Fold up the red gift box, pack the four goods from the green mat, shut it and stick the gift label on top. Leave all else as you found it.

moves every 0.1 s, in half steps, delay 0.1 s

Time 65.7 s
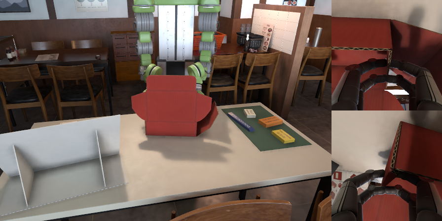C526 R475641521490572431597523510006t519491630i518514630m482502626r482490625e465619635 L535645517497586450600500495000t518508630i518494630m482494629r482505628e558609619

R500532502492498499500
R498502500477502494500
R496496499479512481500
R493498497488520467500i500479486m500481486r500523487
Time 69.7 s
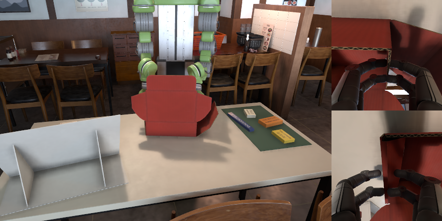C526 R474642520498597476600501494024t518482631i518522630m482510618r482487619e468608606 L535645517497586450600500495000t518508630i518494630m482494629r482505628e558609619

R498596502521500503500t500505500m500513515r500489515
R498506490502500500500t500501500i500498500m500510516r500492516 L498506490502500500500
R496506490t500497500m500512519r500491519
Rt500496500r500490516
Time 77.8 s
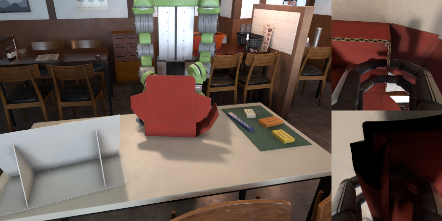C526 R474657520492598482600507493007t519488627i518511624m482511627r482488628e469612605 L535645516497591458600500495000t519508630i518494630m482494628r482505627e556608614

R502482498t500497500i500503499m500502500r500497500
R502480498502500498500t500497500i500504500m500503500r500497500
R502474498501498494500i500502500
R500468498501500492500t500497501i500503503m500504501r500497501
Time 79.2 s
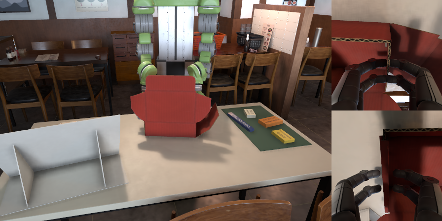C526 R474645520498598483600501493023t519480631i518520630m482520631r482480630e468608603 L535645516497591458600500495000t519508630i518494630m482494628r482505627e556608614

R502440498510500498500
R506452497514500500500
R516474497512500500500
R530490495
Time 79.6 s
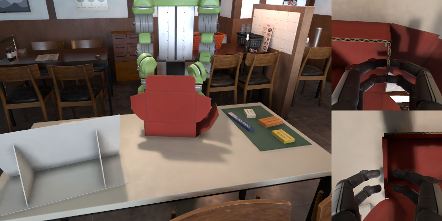C526 R475635520499599490600500493023t519480631i518520630m482520631r482480630e468602598 L535645516497591458600500495000t519508630i518494630m482494628r482505627e556608614

R532504497
R520516499
R508522499
R502524500
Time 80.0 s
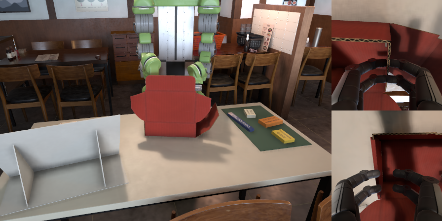C526 R480636519499600491600501493023t519480631i518520630m482520631r482480630e470601596 L535645516497591458600500495000t519508630i518494630m482494628r482505627e556608614

R500524502
R501530504
R501530504t500498503
R503528504
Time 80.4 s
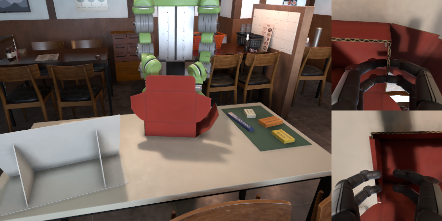C526 R479638519498600490600501493022t518482626i518520630m482520631r482481630e470602596 L535645516497591458600500495000t519508630i518494630m482494628r482505627e556608614

Rt500497506r500499501
hold
Rt500496507
Rt500496508 Lt500496497i500507496m500507497r500494497
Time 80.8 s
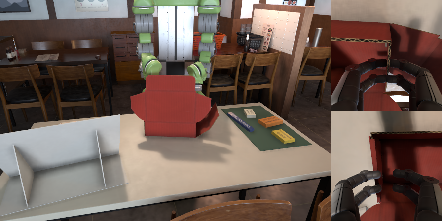C526 R480638519498600491600502493022t518482626i518520630m482520631r482481630e471602596 L535645516497591458600500495000t519508630i518494630m482494628r482505627e556608614

R503524504t500495509r500499502 L500520502t500500499i500501500m500501500r500499500
L498518502t500501500i500499500m500499500r500501500
R501522504t500495509r500499501 L498514502t500502500i500498500
Rt500494509 L498510500t500502500i500498500m500498501r500502501
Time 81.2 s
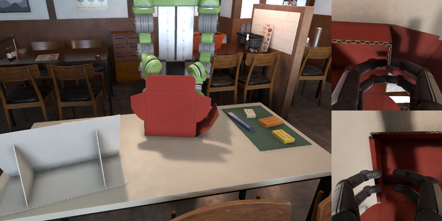C526 R480638519498600491600502493022t519481628i518520630m482520631r482480631e471602596 L535645517498591459600500495001t519510630i518493630m482493628r482506626e556608614

R501522504 L498504500t500503500i500497500m500498500r500504502
Rr500500499 L502480498502502502500t500508500i500490500m500491501r500512504
Rt499494508 L509442492505504505500t500510501i500488500m500488502r500518505
Rt499493508 L518414489506508509500r500514503
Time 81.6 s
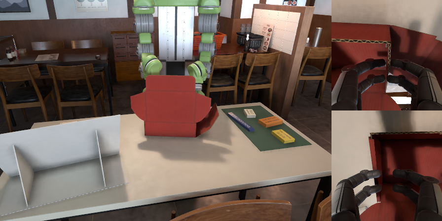C526 R480638519497600491600502493023t519481630i518520630m482520631r482480631e471602596 L535643517496592460600501494012t519515630i518487630m482488628r482512628e556608614

L526410487506508511500r500507502
R499524504 L543428489508506509500i500497501m500497501r500501501
L565452489509504507500t500506501i500493500m500493500r500505500
Rt500493508 L583474488511502504500t499507500i500492501m500492501r500506500
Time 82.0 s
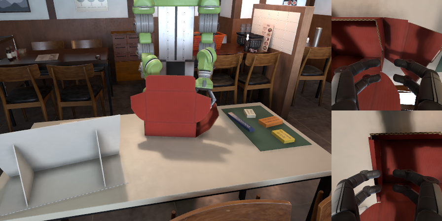C526 R480638519497600491600502493023t518481631i518520630m482520631r482480631e471602596 L541627515489592463599508490026t519521631i518480630m482480630r482522631e558601607

L594486490512502502500i500493500
L596488490512502502500
L598490490512502502500
Rt500493507 L588506491513500504500m500499500
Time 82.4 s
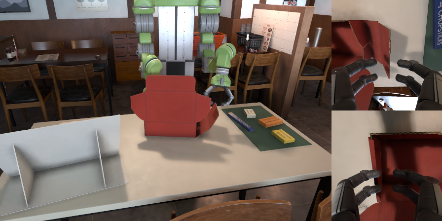C526 R480638519497600491600502493023t518480631i518520630m482520631r482480631e471602596 L562622513485595472599512488040t518528631i518472631m482473631r482528631e565596601

L568536493515502508500
L544566495516502509500
Rt500493506 L522584496512502510500
L506596499506502511500
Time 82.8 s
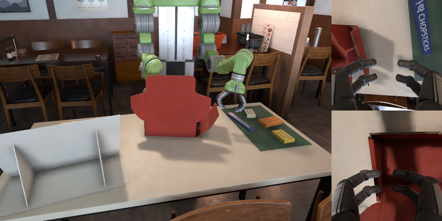C526 R480638519497600491600502493024t519480631i518520630m482520631r482480631e471602596 L575631512479596483597520489041t518529631i518472631m482472631r482528631e572593595

L496600499502502512500e505532505
L492578499501502508500e503522508
L492540499501500504500e499510506
Rt499494506
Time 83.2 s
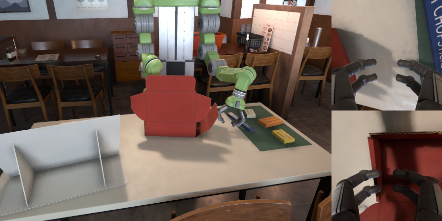C526 R480638519497600491600502493024t519479631i518520630m482520631r482480631e471602596 L575649512471595486595527487041t518528631i518472631m482472631r482528631e573598595

hold
Rt499495505
hold
hold
Rt500495506 L496498501
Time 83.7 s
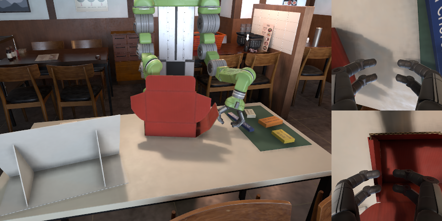C526 R480638519497600492600502493024t518480630i518520630m482520631r482480631e471602596 L574649512471595486595527488041t518528631i518472631m482472631r482528631e573599595

hold
hold
hold
Rt500495506 L458508503500502510500
L418510506501504520500
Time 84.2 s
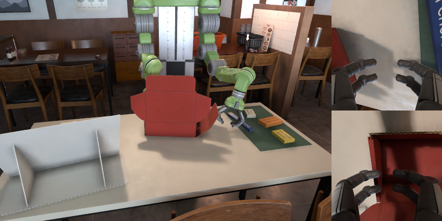C526 R480638519497600492600502493024t518480630i518520630m482520631r482480631e471602596 L574649512471595486595527488041t518528631i518472631m482472631r482528631e573599595

L400494507502504522500
L403466504501504518500
L406452506
L408448507501500504500
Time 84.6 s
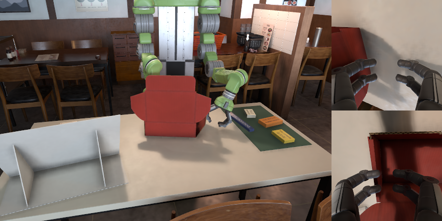C526 R480638519497600492600502493024t518480630i518520630m482520631r482480631e471602596 L556647514458590487591540486041t518528631i518472631m482472631r482528631e569600597

L410460507
Rt500496506 L418476506
L435504509
L445528511i500488506
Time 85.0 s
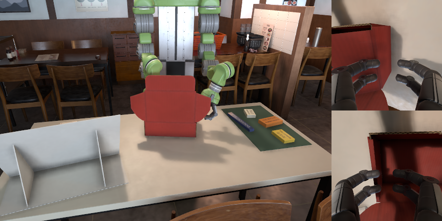C526 R480638519497600491600502493025t518479630i518520630m482520631r482480631e471602596 L539638515457589487590541486030t518528631i518482625m482474630r482528631e563600597

Rt500499503 L461544509500500500500i500485507
Rt500502499 L477552506t500499500i500493505m500500501r500499500
Rt500504496 L492544503499498496500t500498500i500499502
L499548504499498492500t500496500i500503500m500503500r500497500
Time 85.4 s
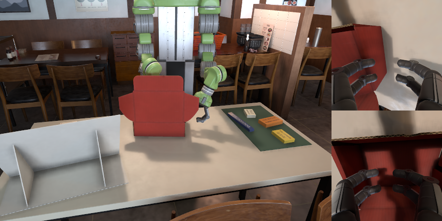C526 R480641520498600492600501493027t519477635i518520630m482520631r482480631e470604597 L530643516455589488589543485045t518528631i518467631m482472631r482528631e561602599

Rt500502497 L501550504499496482500i500508500m500503500r500496500
L500526498496496474500t500496500i500507499m500505500r500495500
L502512500495496472500m500504500r500496500
L504510501497494472500i500505500m500505500r500495500
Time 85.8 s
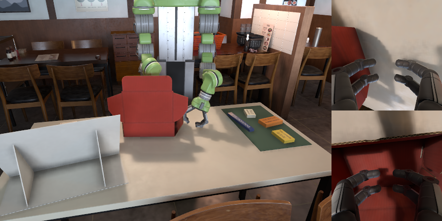C526 R480641519499600491600501493024t519480631i518520630m482520631r482480631e470604597 L530651516464592487593535487036t518524631i518472631m482476631r482524631e559604601

L507510503497494472500t500499500i500505500m500504500r500496500
L508510501498496474500t500496500i500505500m500505500r500495500
L508508501498496476500t500497500i500505500m500505500r500495500
L506506499498496478500t500497500i500505500m500505500r500495500
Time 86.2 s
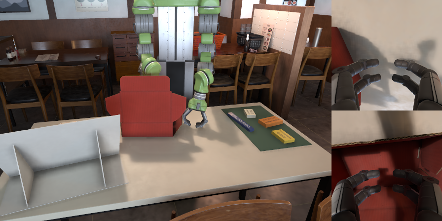C526 R480641520499600491600501493024t519480630i518520630m482520631r482480631e470604598 L532653516483597484598516489028t518522631i518478631m482481631r482519631e556604601

L504504501499498482500t500497500i500505500m500505500r500495500
L504502501498498488500t500496500i500505500m500505500r500495500
L502502502499498492500t500496500i500505500m500505500r500495500
L504504501499498492500t500496500i500505500m500505500r500495500
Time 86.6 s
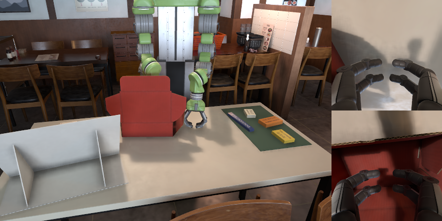C526 R480641520499600491600501493024t519480630i518520630m482520631r482480631e470604598 L534654515495598483600503491018t518517631i518483631m482487631r482513631e554603601

L503506504500500488500t500496500i500505500m500505500r500495500
L501510504499500484500t500496500i500505500m500505500r500495500
L499510504499500482500t500496500i500505500m500505500r500495500
L499510504497500480500t500495500i500505500
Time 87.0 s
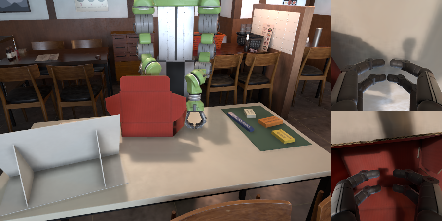C526 R480641520499600491600501493024t519480630i518520630m482520631r482480631e470604598 L534656516504598483600495492008t518512631i518489631m482493631r482508631e553603601

L499510504497500480500t501495499i500505500
L499512506499500482500t501495500i500504500
L503514506499500494500t500499499i500501500m500504498r500496498
L505518505499500508500t500498498i500502499m500506497r500494497
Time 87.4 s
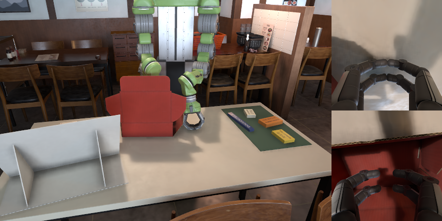C526 R480641520499600491600500493024t519480630i518520630m482520631r482480631e470604598 L534657516517597481598482492000t519508631i518495630m482494632r482507632e550603600

L505522505500500514500t500496496i500505497m500509494r500490494
L505524505500500514500t500490494i500513492m500517488r500483488
L505526505500500514500t500486491i500519487m500523481r500476481
L505528507500500514500
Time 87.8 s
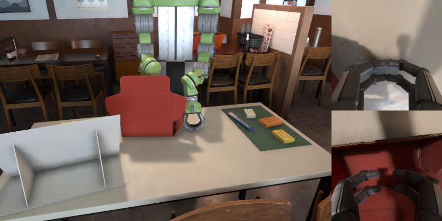C526 R480641520499600491600500493024t519480630i518520630m482520631r482480631e470604597 L534658516509598480599490492000t519507629i518495627m482494631r482506631e552604601

L505528507502500510500
Lm500523483
hold
hold
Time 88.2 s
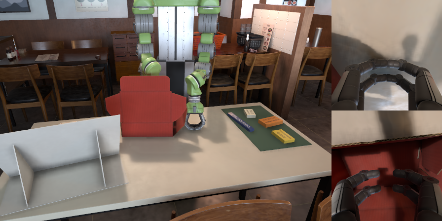C526 R480641520499600491600500493024t519480630i518520630m482520631r482480631e470604597 L534658516501598481600497492000t519506627i518495627m482495630r482505631e553605601

R464484494496496501500 L531506505501502508500t500490495i500516491m500519485r500481485
R427470488490490500500 L559484502503502518500t500502501i500501498m500503494r500497494
R409464487488488500500 L577466497502502524500t500517503i500484503m500484500r500516500
R410466493490490502500 L577454497500502524500t500518502i500478503m500479501r500521501
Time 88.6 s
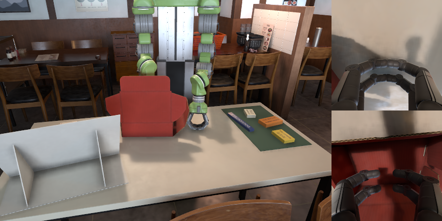C526 R472638518500599488600500496024t519480630i518520630m482520631r482480631e467604598 L540657516496598483600503492000t519506628i518495628m482495630r482505630e556605602

R410474497494494501500 L585464498500502522500t500518502i500478503m500479502r500521502
R413486499 L591478497501502520500i500487501m500487501
R417494500 L592488494501502518500
R427498500 L582492494501502516500
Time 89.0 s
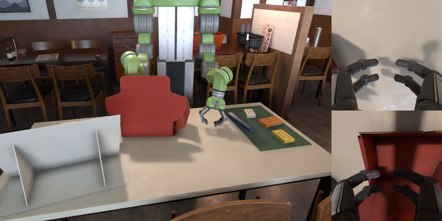C526 R454633517500599483600500501024t519480630i518520630m482520631r482480631e460602598 L557650515479596484598520490037t519526631i518474630m482474630r482526631e565603601

R456506501e485494496 L553494499502502510500e525508482
R484520503t500503500i500498500m500497500r500503500
R498544502t500502499i500497499m500497499r500503499
R498560502t500506497i500490496m500490495r500510495 L498498502
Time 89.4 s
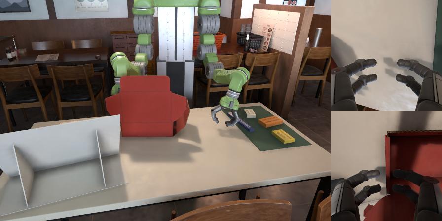C526 R444635517500599483600500502023t519480630i518520630m482519631r482480631e456602598 L568649514471594485595528489040t519528631i518472630m482472631r482528631e571604598

R500546502t500500499i500499500m500499500r500501500
Rt500504498i500494497m500493497r500507497
Rt500507497i500490495m500490495r500510495
Rt500500502i500500502m500500502r500500502
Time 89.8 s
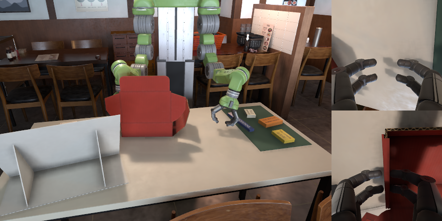C526 R443643516500599483600500501015t518484629i518514629m482514629r482485629e457605599 L568649514471595485596527489040t519528631i518472630m482472631r482528631e571603598

Rt500502503i500504503m500504503r500496503
R498500502t500499502i500500502m500499501r500501501
Rt500507496i500489494m500488494r500512494
Rt500513492i500479488m500479488r500521488
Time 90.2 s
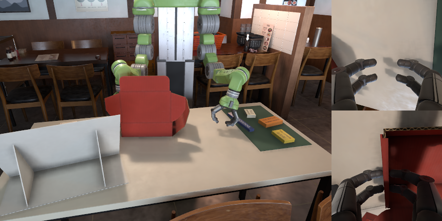C526 R443643517500599483600501501011t519487630i518514630m482513630r482486630e457606600 L568649514471595485596527489040t519528631i518472630m482472631r482528631e571603598

Rt500513492i500480487m500480487r500520487
Ri500482489
Rr500520487
R500500502i500481488
Rm500480487
R502500502
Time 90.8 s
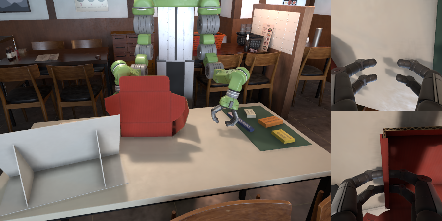C526 R443644516500599483600500501005t519489629i518510629m482510629r482489629e457606600 L568649514471595485596527489040t519528631i518472630m482472631r482528631e571603598

R509504503
R521506505500502500500
R546506508500504500500
R573506512500506500500
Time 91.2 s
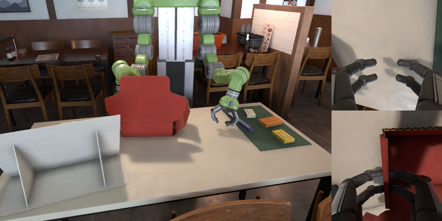C526 R445644516499598483600501501005t519489629i518510629m482510629r482488629e457606600 L568649514471595485596527489040t519528631i518472630m482472631r482528631e571603598

R585506512500506500500
R587506512500504500500
R585506512500504500500
R581508513500506500500
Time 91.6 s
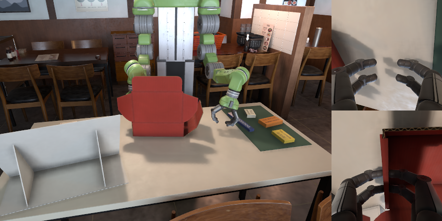C526 R461644518499598482600501497005t519489629i518510629m482510629r482488629e463607602 L568649514471595485596527489040t519528631i518472630m482472631r482528631e571603598

R559510510
R534514508502502498500
R517516505
R511516506
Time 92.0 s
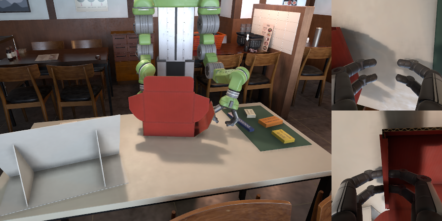C526 R472644519498598482600501494005t519489629i518509629m482509629r482488629e467608603 L568649514471595485596527489040t519528631i518472630m482472631r482528631e571603598

hold
hold
hold
hold
hold
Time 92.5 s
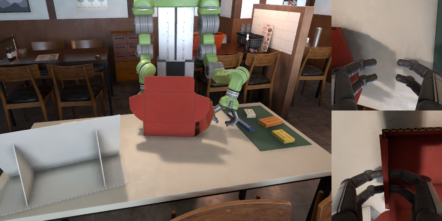C526 R473644519498598482600501494005t519488629i518509629m482509629r482488629e467608603 L568649514471595485596527489040t519528631i518472630m482472631r482528631e571603598

L502500502
L504500501
hold
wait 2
L472504501500502512500
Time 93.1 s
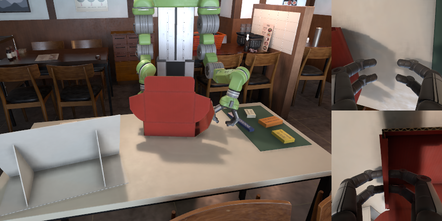C526 R473644519498598482600501494005t519488629i518509629m482509629r482488629e467608603 L568649514471595485596527489040t519528631i518472630m482472631r482528631e571603598

L441504500502506524500
R507516505 L423488501502506522500
L417466504501502516500
L414452506
